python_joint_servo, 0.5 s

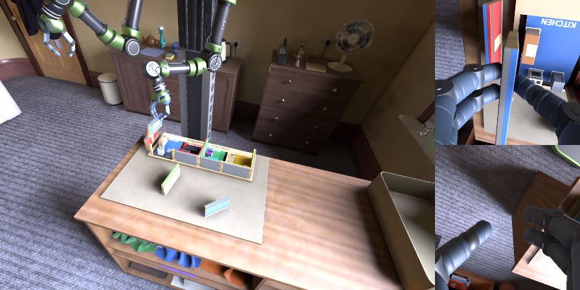R joints 21 18 124 -22 -105 -158, 490 -424 453, 0 0 -100, -56 83 0, 30, tips 0 -24 146, 12 23 146, -12 23 147. L joints -36 6 92 -30 -109 -56, 457 3 195, 16 -17 -97, -2 98 -18, 7, tips 0 12 145, 12 -12 146, -12 -12 146. Torso joints 820. Base. Camera 1223 496 825, -72 -15 -68, -28 96 8
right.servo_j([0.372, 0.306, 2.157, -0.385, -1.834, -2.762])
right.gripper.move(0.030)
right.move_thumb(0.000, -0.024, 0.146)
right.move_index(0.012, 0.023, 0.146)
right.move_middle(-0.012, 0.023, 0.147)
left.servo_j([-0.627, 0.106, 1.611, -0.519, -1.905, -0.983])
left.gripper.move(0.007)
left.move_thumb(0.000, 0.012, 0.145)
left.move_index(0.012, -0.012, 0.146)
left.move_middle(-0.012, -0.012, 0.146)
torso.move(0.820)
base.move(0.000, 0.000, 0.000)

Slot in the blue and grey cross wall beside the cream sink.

right.servo_j([0.372, 0.306, 2.155, -0.384, -1.833, -2.762])
right.gripper.move(0.029)
right.move_middle(-0.012, 0.022, 0.147)
left.servo_j([-0.632, 0.172, 1.440, -0.516, -1.898, -0.972])
left.gripper.move(0.000)
left.move_thumb(0.000, 0.002, 0.141)
left.move_index(0.012, -0.003, 0.143)
left.move_middle(-0.012, -0.003, 0.143)
